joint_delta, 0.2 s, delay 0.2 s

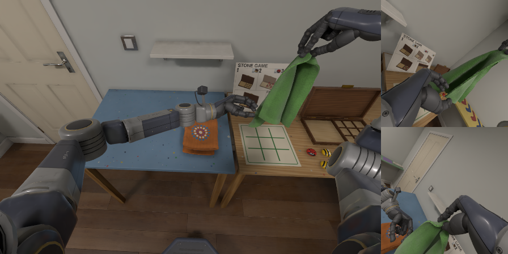R joints 38 71 -5 83 74 -103 -26, 540 -277 1372, 35 35 -87, 61 61 50, 0, tips 6 38 125, 23 44 124, 8 54 128, -10 43 56, -22 42 51. L joints 12 68 -93 65 2 20 154, 535 -200 1164, -36 -93 -8, -93 36 0, 24, tips 15 -27 124, 24 -67 125, 6 -66 125, -10 -41 66, -21 -39 60. Torso joints 713. Base. Camera 112 2 1570, 64 2 -77, 4 -100 0

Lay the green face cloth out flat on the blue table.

R500500500501500500501500t510513497i499498500m497489495r500499500l500500500 L456504505477504504498493t500494499i500503499m500504499r500500499l500499499 B500500500
